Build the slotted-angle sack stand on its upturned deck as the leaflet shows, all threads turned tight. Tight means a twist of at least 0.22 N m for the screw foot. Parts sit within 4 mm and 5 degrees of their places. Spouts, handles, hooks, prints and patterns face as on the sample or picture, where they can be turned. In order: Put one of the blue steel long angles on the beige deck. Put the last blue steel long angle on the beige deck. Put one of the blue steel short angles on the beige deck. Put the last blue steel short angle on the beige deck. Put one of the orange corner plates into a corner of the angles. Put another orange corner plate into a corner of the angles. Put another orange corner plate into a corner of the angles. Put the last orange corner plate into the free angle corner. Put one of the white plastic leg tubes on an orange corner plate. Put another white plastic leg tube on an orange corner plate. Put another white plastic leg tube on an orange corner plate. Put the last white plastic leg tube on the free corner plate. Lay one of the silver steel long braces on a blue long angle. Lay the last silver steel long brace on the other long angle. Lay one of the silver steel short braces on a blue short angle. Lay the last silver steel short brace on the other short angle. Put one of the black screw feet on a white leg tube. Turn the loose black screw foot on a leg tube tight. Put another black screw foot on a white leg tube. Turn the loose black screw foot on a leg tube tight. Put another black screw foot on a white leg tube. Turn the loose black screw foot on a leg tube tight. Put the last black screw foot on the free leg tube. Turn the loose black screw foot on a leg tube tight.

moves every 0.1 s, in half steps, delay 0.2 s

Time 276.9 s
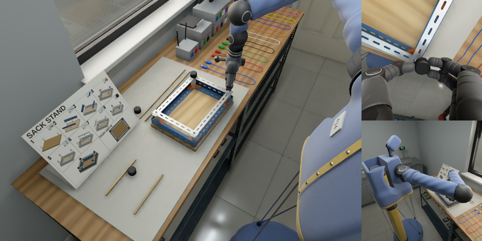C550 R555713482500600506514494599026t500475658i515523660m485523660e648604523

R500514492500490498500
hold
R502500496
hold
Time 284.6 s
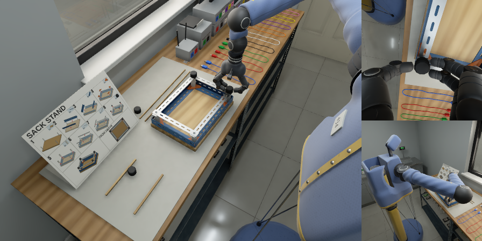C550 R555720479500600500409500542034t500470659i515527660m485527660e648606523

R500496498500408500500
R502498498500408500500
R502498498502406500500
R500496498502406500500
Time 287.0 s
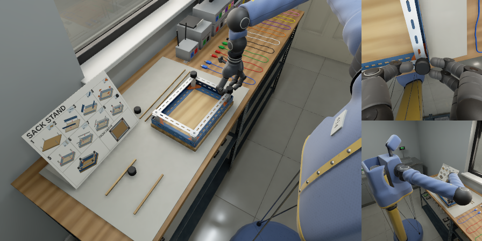C550 R554721479500600500573500569034t500470659i515527660m485527660e648610522

R502496498502414500500
R502498498502426500500t500505500i500495500m500495500
R502498498500456498500t500499500i500499500m500501500
R502496498500492500500t500501499i500499499m500498499
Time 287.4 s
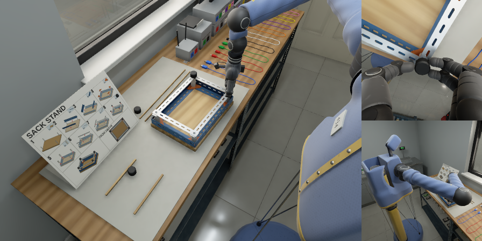C550 R554721479500600500512500599028t500474659i515524660m485524660e649610522

R500498498500534500500t500505497i500497498m500496498
R500498496500566500500t500507496i500495497m500494497
R500496496500584500500t500506497i500496498m500495498
R500496498500592502500e500480502
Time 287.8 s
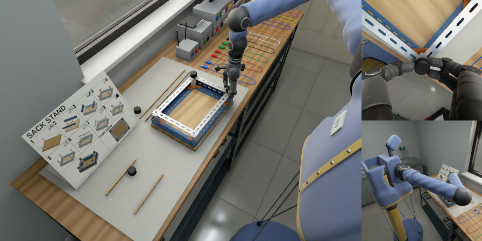C550 R555721479500600500504500600028t500473658i515523660m485523660e648611522

R500496498500594502500
R500496498500608502500
R500496498500606500500
R500496498500598500500t500507498i500494499m500493498
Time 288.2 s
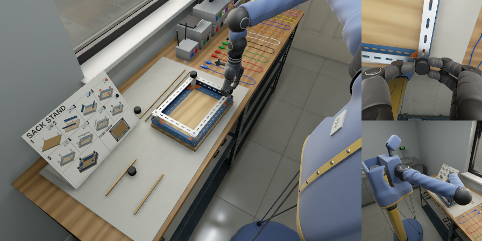C550 R554721479500600500561500579027t500474658i515523659m485523660e648609523

R500496498500594500500
R500496498500594502500
R500498498500594502500
R500498498500594500500
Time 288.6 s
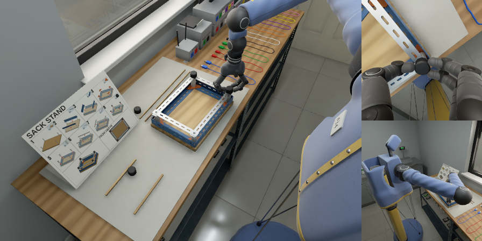C550 R554721479501600500599499514026t500474658i515523660m485523660e648609523

R500498498500594500500
R500498498502596502500
R500498498502596502500
R500498498500594500500
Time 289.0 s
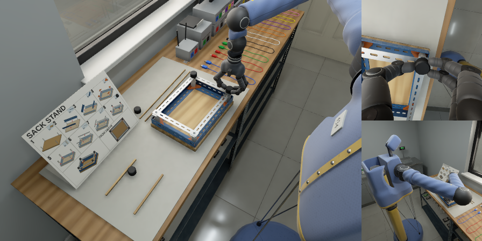C550 R555721479500600500584500446026t500475659i515523660m485523660e648610522

R500498498500594500500
R500498498502594500500
R500498498502594502500
R500498498500596502500
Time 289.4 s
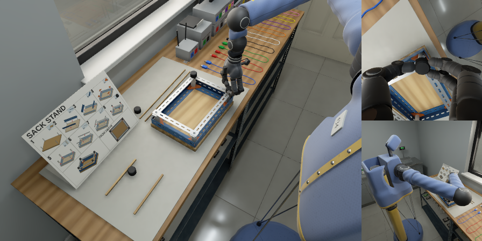C550 R555721479500600500527500404026t500475659i515523660m485523660e649611522

R500498498500596500500
R500498498500594500500
R500498498502594500500
R500498498502594500500
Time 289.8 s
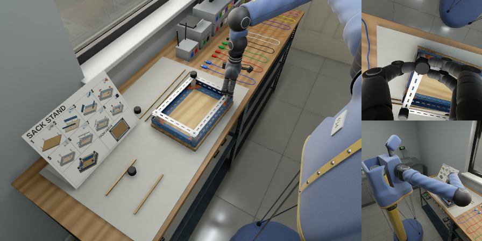C550 R555721479500600500457500410026t500474659i515523660m485523660e649611522

R500498498500594500500
R500498498500594500500
R500498498500596500500
R500498498500596500500
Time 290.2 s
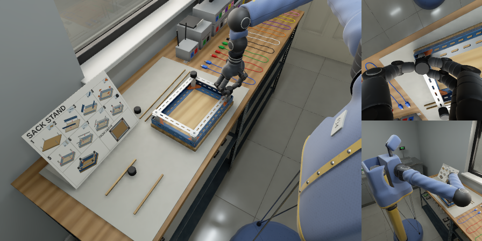C550 R555721479500600500408500460026t500474659i515523660m485523660e650612522

R500498496500594500500
R500498496502592500500t500503499i500497499m500497499
R500498498500586500500t500499500i500499500m500499500
R500498498500564500500t500499500i500502500m500502500
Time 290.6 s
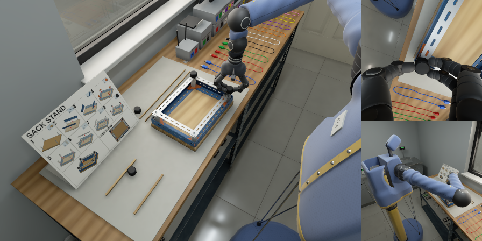C550 R555721479500600500405500531026t500474659i515522660m485523660e650613522

R502498498500530500500t500498500i500503500m500503500
Rt500497500i500504500m500504500e502478502
R500496496
Rt500499500i500503500m500502500
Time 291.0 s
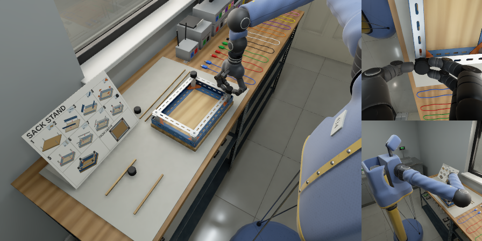C550 R555721479500600500428500570029t500472659i515523660m485524660e650613522

hold
Rt500501500
hold
R502498498500496500500
